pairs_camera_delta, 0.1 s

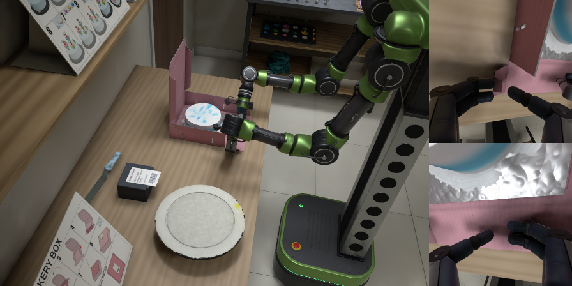R 115 -73 1889, -10 85 52, 20 -49 84, 20, tips 0 -19 129, 12 18 131, -12 18 131. L 76 12 1736, -2 59 81, 22 -79 58, 19, tips 0 19 129, 12 -16 130, -12 -17 130. Base. Camera 1221, 5 -74 -68

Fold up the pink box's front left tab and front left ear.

R: position x=+2 y=+8 z=+6 rotation rx=-0.7 ry=+0.1 rz=-0.5 grip=+5 thumb thumb_x=+0 thumb_y=+0 thumb_z=+0 index index_x=+0 index_y=+3 index_z=+4 middle middle_x=+0 middle_y=+9 middle_z=+5 | L: position x=+5 y=-17 z=+17 rotation rx=+0.2 ry=+0.2 rz=-0.2 grip=-3 thumb thumb_x=+0 thumb_y=+0 thumb_z=+0 index index_x=+0 index_y=+2 index_z=+0 middle middle_x=+0 middle_y=+3 middle_z=+0 | base forward=+0 left=+0 turn_left=+0.0
